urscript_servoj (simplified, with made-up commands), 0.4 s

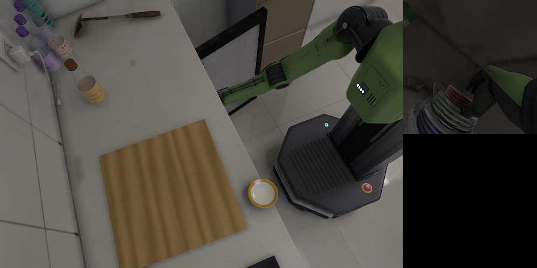R joints 23 19 38 27 17, 668 -374 150, 78 -11 -61, 61 -8 79, 38, tips 16 18 125, 23 71 125, 6 72 125, -10 40 66. Torso joints 479. Base. Camera 631 269 1254, -4 -43 -90, -93 34 -11
servoj([0.3997, 0.3322, 0.6632, 0.4741, 0.3011])
rq_move(153)
set_thumb([0.016, 0.018, 0.125])
set_index([0.023, 0.071, 0.125])
set_middle([0.006, 0.072, 0.125])
set_ring([-0.010, 0.040, 0.066])
set_torso([0.479])
set_base([0.000, 0.000, 0.0000])

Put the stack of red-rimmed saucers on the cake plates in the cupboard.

servoj([0.2400, 0.3817, 1.0138, 0.2257, 0.3678])
rq_move(135)
set_thumb([0.015, 0.014, 0.125])
set_base([0.000, 0.000, -0.0002])
